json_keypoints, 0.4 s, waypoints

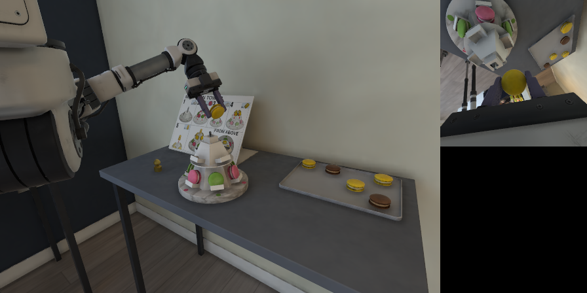R 760 -14 1100, -18 -51 -84, 78 -59 20, 47. Base. Camera 104 -311 1225, 87 38 -32, 39 -92 -5
{"arm": {"points": [781.2, 47.5, 1201.0, 733.8, 5.7, 1093.7, 785.7, -33.9, 1106.9]}, "base": [0.0, 0.0, 0.000]}

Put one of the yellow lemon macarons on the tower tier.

{"arm": {"points": [790.7, 120.1, 1147.1, 727.2, 62.4, 1057.7, 781.7, 33.0, 1059.4]}, "base": [-0.3, -0.1, 0.000]}
